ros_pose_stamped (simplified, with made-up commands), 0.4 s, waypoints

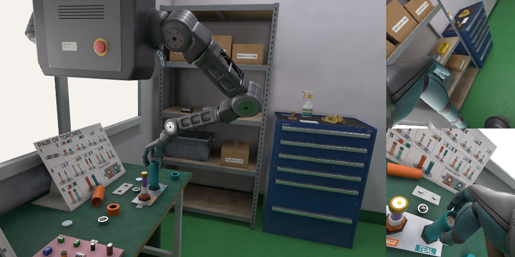R 289 -61 127, 1 -1 -100, 20 98 0, 53, tips 15 13 124, 24 81 125, 6 81 125, -10 41 66. L 681 99 589, 0 1 -100, -82 58 0, 96, tips 15 12 123, 21 -106 124, 4 -106 125, -13 -107 122. Base. Camera -742 -505 563, 94 24 -22, 26 -97 4
right_pose: {position: {x: 0.2891, y: -0.0611, z: 0.1271}, orientation: {x: 0.103, y: 0.995, z: -0.003, w: 0.007}}
right_gripper: {position: 0.0533}
right_thumb: {thumb_x: 0.0152, thumb_y: 0.0128, thumb_z: 0.1244}
right_index: {index_x: 0.0242, index_y: 0.0811, index_z: 0.1252}
right_middle: {middle_x: 0.0063, middle_y: 0.0811, middle_z: 0.1253}
right_ring: {ring_x: -0.0103, ring_y: 0.0406, ring_z: 0.0656}
left_pose: {position: {x: 0.6806, y: 0.0986, z: 0.5887}, orientation: {x: -0.459, y: 0.889, z: 0.003, w: 0.003}}
left_gripper: {position: 0.0960}
left_thumb: {thumb_x: 0.0151, thumb_y: 0.0120, thumb_z: 0.1231}
left_index: {index_x: 0.0211, index_y: -0.1057, index_z: 0.1242}
left_middle: {middle_x: 0.0040, middle_y: -0.1062, middle_z: 0.1253}
left_ring: {ring_x: -0.0125, ring_y: -0.1069, ring_z: 0.1215}
base: {forward: 0.0000, left: 0.0000, turn_left: 0.000}

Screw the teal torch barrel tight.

right_pose: {position: {x: 0.2884, y: -0.0626, z: 0.1277}, orientation: {x: -0.228, y: 0.974, z: -0.004, w: 0.003}}
right_gripper: {position: 0.0535}
right_thumb: {thumb_x: 0.0151, thumb_y: 0.0129, thumb_z: 0.1244}
right_index: {index_x: 0.0243, index_y: 0.0815, index_z: 0.1252}
right_middle: {middle_x: 0.0063, middle_y: 0.0819, middle_z: 0.1253}
right_ring: {ring_x: -0.0103, ring_y: 0.0406, ring_z: 0.0651}
left_pose: {position: {x: 0.6803, y: 0.0988, z: 0.5883}, orientation: {x: -0.459, y: 0.889, z: 0.003, w: 0.002}}
